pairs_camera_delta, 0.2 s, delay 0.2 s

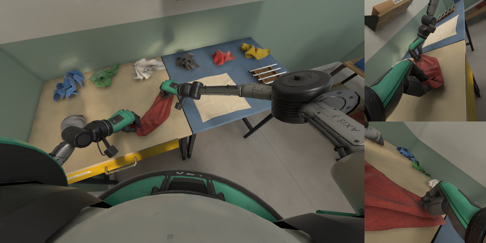R -104 -145 675, -40 21 89, -76 -62 -19, 0, tips 14 47 122, 25 47 125, 4 50 125, -13 47 121, -27 49 110. L -197 22 542, 15 29 94, -56 81 -16, 3, tips 15 -32 126, 22 -50 125, 3 -51 126, -13 -47 122, -28 -48 110. Base. Head 5 57. Camera 1322, -1 -48 -88

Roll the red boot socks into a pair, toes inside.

R: position x=+0 y=+0 z=+0 thumb thumb_x=+3 thumb_y=+15 thumb_z=-6 index index_x=-5 index_y=-11 index_z=-4 middle middle_x=+1 middle_y=-4 middle_z=-2 ring ring_x=+0 ring_y=+0 ring_z=+0 little little_x=+0 little_y=+0 little_z=+0 | L: position x=-25 y=+7 z=+3 rotation rx=-0.8 ry=+0.3 rz=+1.8 grip=-3 thumb thumb_x=+2 thumb_y=-28 thumb_z=-10 index index_x=-2 index_y=+13 index_z=-5 middle middle_x=+1 middle_y=+8 middle_z=-4 ring ring_x=+0 ring_y=+0 ring_z=+0 | head pan=-0.1 tilt=+0.0
